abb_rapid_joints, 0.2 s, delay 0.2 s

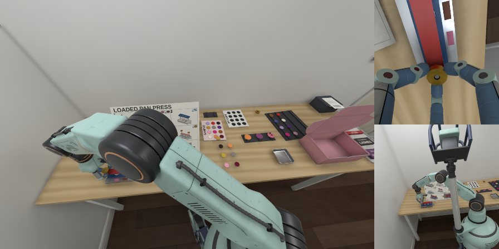R joints -50 44 70 -9 59 -70, 377 479 72, 1 1 -100, -57 82 0, 24, tips 0 -20 146, 18 10 146, -17 10 146. Torso joints 194. Base. Camera 50 185 659, 61 -21 -77, -33 -95 0
MoveAbsJ [-50.5,44.0,69.7,-9.5,59.4,-70.2], vmax, fine, tool0;
g_MoveTo 24.4;
Set_thumb [0.0,-20.3,146.3];
Set_index [18.1,9.7,146.1];
Set_middle [-17.0,10.3,146.4];
Set_torso [194.3];
Set_base [0.0,0.0,0.0];

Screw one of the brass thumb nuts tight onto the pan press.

MoveAbsJ [-50.4,44.0,69.6,-9.2,59.6,-33.5], vmax, fine, tool0;
g_MoveTo 8.8;
Set_thumb [0.0,-11.8,143.0];
Set_index [6.8,5.1,140.9];
Set_middle [-6.6,3.0,141.1];
Set_base [-0.2,0.1,0.0];
